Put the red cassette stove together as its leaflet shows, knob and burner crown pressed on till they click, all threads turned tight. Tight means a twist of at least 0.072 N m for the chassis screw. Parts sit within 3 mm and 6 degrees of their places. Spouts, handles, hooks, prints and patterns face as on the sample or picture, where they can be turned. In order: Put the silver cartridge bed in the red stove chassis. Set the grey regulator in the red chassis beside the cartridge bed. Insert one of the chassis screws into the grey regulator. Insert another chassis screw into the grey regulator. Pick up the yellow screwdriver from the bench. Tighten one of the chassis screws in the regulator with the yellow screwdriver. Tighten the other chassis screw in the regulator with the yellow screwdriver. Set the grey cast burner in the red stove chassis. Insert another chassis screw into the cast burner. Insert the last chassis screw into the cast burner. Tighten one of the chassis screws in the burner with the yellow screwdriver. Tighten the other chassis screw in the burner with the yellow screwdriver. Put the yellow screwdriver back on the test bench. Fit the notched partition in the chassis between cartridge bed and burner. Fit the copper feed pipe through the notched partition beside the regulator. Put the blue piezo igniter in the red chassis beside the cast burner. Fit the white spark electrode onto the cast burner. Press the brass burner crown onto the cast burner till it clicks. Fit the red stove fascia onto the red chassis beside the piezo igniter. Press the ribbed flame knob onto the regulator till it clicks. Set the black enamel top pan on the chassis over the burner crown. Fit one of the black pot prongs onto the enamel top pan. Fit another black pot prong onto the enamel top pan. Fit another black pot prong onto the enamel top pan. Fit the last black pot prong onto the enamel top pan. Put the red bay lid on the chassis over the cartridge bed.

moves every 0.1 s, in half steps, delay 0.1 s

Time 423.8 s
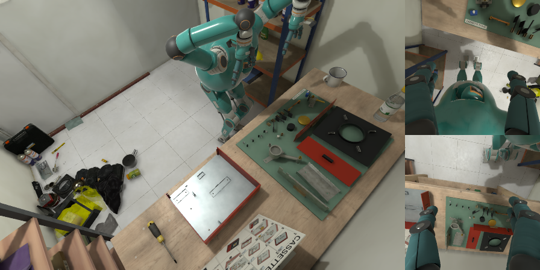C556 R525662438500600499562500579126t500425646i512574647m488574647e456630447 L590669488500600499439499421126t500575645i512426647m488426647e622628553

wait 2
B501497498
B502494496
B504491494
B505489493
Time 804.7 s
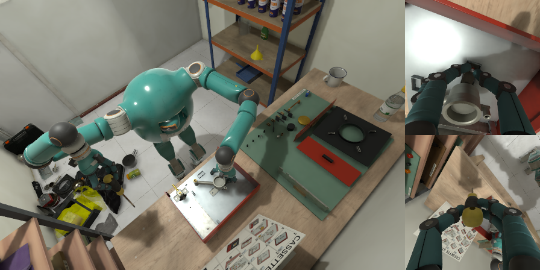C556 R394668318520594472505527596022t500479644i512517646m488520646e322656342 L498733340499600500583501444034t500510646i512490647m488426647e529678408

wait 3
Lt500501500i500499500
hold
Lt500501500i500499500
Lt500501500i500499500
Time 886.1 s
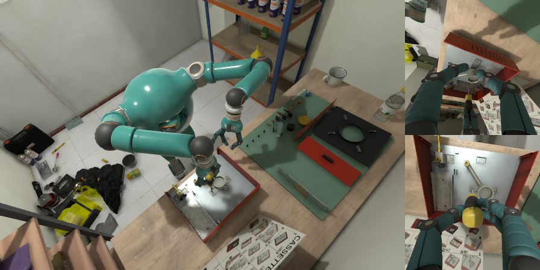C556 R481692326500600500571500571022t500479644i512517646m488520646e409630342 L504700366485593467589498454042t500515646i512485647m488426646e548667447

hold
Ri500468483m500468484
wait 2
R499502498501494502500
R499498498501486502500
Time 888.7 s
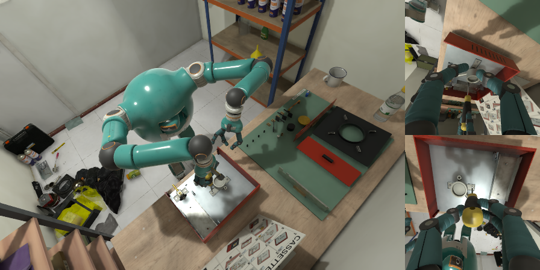C556 R480690326500600499441500419022t500479644i512517646m488520646e408645330 L504700366485593467589498454042t500515646i512485647m488426646e548667447

R502500499502394499500e501510496
R500500500500392500500
R500500500500392500500
R500500500502392499500
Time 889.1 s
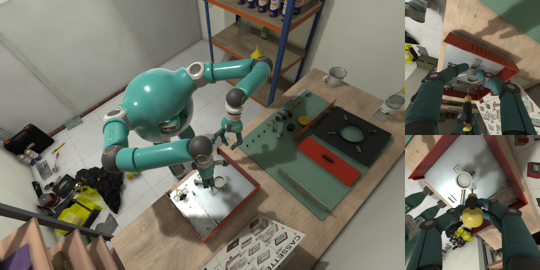C556 R481690326500600500528500404022t500479644i512517646m488520646e409649328 L504700366485593467589498454042t500515646i512485647m488426646e548667447

R500500500503392501500
R500500500501400502500
R503500501500438500500
hold
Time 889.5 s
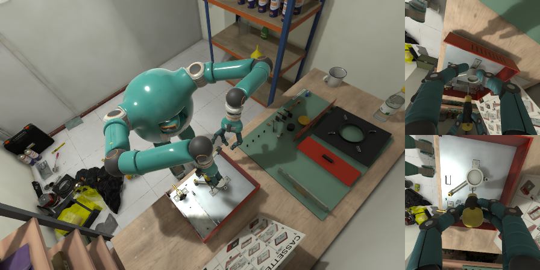C556 R481690326500600500586500449022t500479644i512517646m488520646e410652327 L504700366485593467589498454042t500515646i512485647m488426646e548667447

R500498500500496500500
hold
R500500500
hold
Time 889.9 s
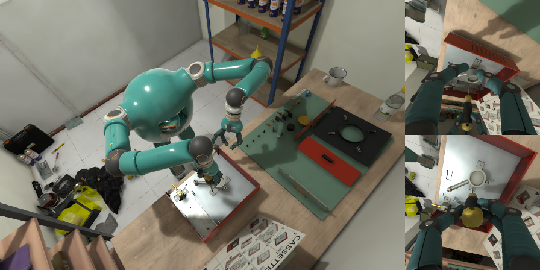C556 R481690326500600500588500453022t500479644i512517646m488520646e410652327 L504700366485593467589498454042t500515646i512485647m488426646e548667447

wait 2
R500500500498500501500
Re497492503
R501500502
R500502500
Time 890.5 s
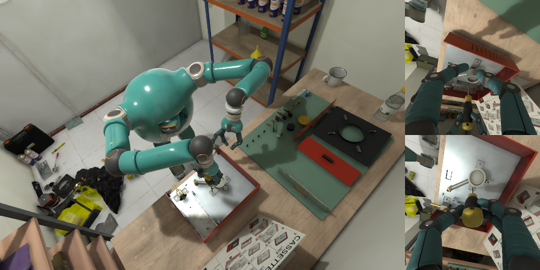C556 R481690326500600499588500453022t500479644i512517646m488520646e410651328 L504700366485593467589498454042t500515646i512485647m488426646e548667447

R500508500500502500500
R500510500500506500500
R500508500500512500500
R500504500500526500500
